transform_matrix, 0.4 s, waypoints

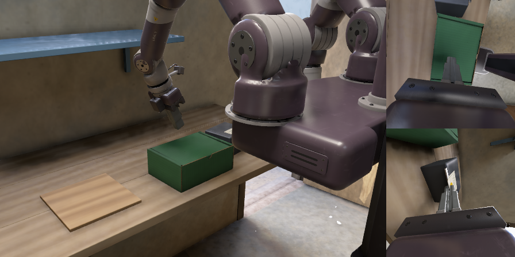R 446 -220 83, 94 17 -31, 30 5 95, 0. L 496 36 162, -3 -42 -91, -100 -3 4, 0. Base. Camera -308 658 538, 71 -60 -36, -64 -76 0
right matrix: -0.175 0.304 0.936 0.446 0.985 0.051 0.167 -0.220 0.003 0.951 -0.309 0.083; gripper: 0.000
left matrix: 0.041 -0.999 -0.026 0.496 -0.909 -0.026 -0.416 0.036 0.415 0.041 -0.909 0.162; gripper: 0.000
base: 0.000 0.000 0.000

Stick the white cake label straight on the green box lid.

right matrix: -0.174 0.305 0.936 0.445 0.985 0.050 0.166 -0.221 0.003 0.951 -0.309 0.085
left matrix: 0.041 -0.999 -0.026 0.496 -0.909 -0.026 -0.415 0.035 0.414 0.040 -0.909 0.162
